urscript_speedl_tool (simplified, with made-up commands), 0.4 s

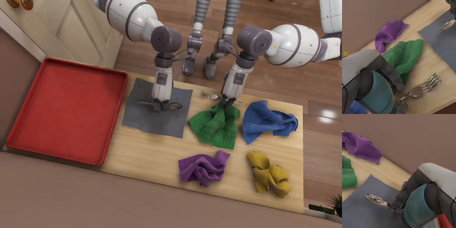R -11 719 253, -5 97 -23, -21 -24 -95, 0, tips 21 48 152, 30 66 154, 6 67 154. L 244 735 302, 0 100 1, 19 -1 98, 23, tips 21 -36 153, 30 -79 155, 6 -79 155. Base. Camera 765, 3 96 29, 100 -3 0

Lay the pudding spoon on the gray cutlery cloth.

right: speedl(in_tool([0.015, -0.043, 0.000, -0.07, -0.01, -0.03]), a=5)
right: rq_move(255)
right: set_thumb([0.000, 0.000, 0.000])
right: set_index([0.000, 0.000, 0.000])
right: set_middle([0.000, 0.000, 0.000])
left: speedl(in_tool([0.001, 0.000, 0.010, 0.02, 0.01, 0.00]), a=5)
left: rq_move(207)
left: set_thumb([0.000, 0.000, 0.000])
left: set_index([0.000, 0.000, 0.000])
left: set_middle([0.000, 0.000, 0.000])
set_base([0.000, 0.000, 0.000])
